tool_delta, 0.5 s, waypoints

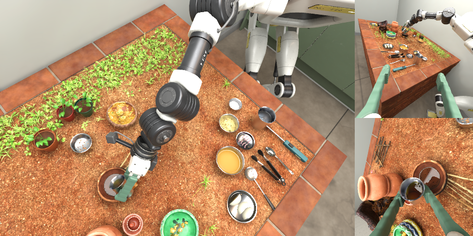R -79 716 104, -36 79 -49, 4 54 84, 43. L 786 566 338, -93 37 -2, -8 -15 99, 124. Camera 811, 11 89 44, 99 -12 0

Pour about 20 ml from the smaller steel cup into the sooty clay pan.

R504496504509494531490 L500500500
